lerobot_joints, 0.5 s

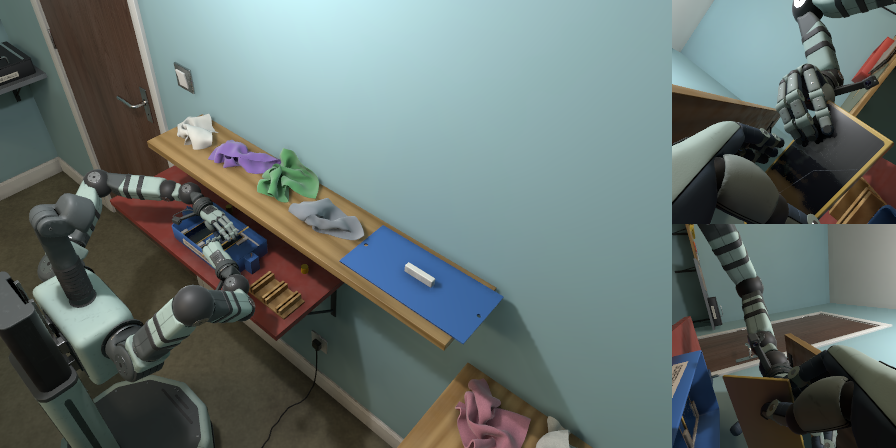R joints 160 28 -7 128 -68 -11 -92, 421 -68 952, 49 67 -55, -16 69 70, 0, tips 13 33 105, 19 44 106, 4 44 105, -11 42 102. L joints 118 36 67 97 -12 -35 -74, 473 -53 947, 1 -69 -72, 7 72 -69, 81, tips 13 10 103, 18 -89 104, 3 -89 106, -10 -90 102. Torso joints 488. Base. Camera -137 -1096 2116, 53 50 -69, 69 -72 1
{"right_j1.pos": 160.3, "right_j2.pos": 27.9, "right_j3.pos": -7.0, "right_j4.pos": 128.3, "right_j5.pos": -67.9, "right_j6.pos": -10.8, "right_j7.pos": -92.4, "right_grip.pos": 0, "right_thumb_x.pos": 13.1, "right_thumb_y.pos": 33.1, "right_thumb_z.pos": 105.0, "right_index_x.pos": 19.2, "right_index_y.pos": 44.4, "right_index_z.pos": 106.2, "right_middle_x.pos": 3.8, "right_middle_y.pos": 44.5, "right_middle_z.pos": 104.9, "right_ring_x.pos": -10.9, "right_ring_y.pos": 42.2, "right_ring_z.pos": 101.9, "left_j1.pos": 117.6, "left_j2.pos": 36.0, "left_j3.pos": 66.8, "left_j4.pos": 96.9, "left_j5.pos": -12.0, "left_j6.pos": -34.8, "left_j7.pos": -74.2, "left_grip.pos": 100, "left_thumb_x.pos": 12.6, "left_thumb_y.pos": 10.3, "left_thumb_z.pos": 103.3, "left_index_x.pos": 17.5, "left_index_y.pos": -89.2, "left_index_z.pos": 104.2, "left_middle_x.pos": 3.2, "left_middle_y.pos": -89.0, "left_middle_z.pos": 105.7, "left_ring_x.pos": -10.2, "left_ring_y.pos": -90.2, "left_ring_z.pos": 102.5, "t1.pos": 488.1, "forward.pos": 0.0, "left.pos": 0.0, "turn_left.pos": 0.0}

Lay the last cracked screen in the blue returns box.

{"right_j1.pos": 160.3, "right_j2.pos": 28.0, "right_j3.pos": -7.0, "right_j4.pos": 128.3, "right_j5.pos": -67.9, "right_j6.pos": -10.8, "right_j7.pos": -92.4, "right_grip.pos": 0, "right_thumb_x.pos": 12.6, "right_thumb_y.pos": 55.4, "right_thumb_z.pos": 95.0, "right_index_x.pos": 16.4, "right_index_y.pos": 28.0, "right_index_z.pos": 99.3, "right_middle_x.pos": 4.1, "right_middle_y.pos": 43.2, "right_middle_z.pos": 104.4, "right_ring_x.pos": -10.0, "right_ring_y.pos": 37.8, "right_ring_z.pos": 99.6, "left_j1.pos": 117.1, "left_j2.pos": 35.0, "left_j3.pos": 66.6, "left_j4.pos": 96.6, "left_j5.pos": -12.2, "left_j6.pos": -34.5, "left_j7.pos": -74.6, "left_grip.pos": 100, "left_thumb_x.pos": 12.6, "left_thumb_y.pos": 8.8, "left_thumb_z.pos": 103.9, "left_index_x.pos": 17.5, "left_index_y.pos": -86.4, "left_index_z.pos": 104.8, "left_middle_x.pos": 3.2, "left_middle_y.pos": -87.6, "left_middle_z.pos": 105.6, "left_ring_x.pos": -10.2, "left_ring_y.pos": -88.2, "left_ring_z.pos": 102.5, "t1.pos": 488.1, "forward.pos": 0.0, "left.pos": 0.1, "turn_left.pos": 0.0}
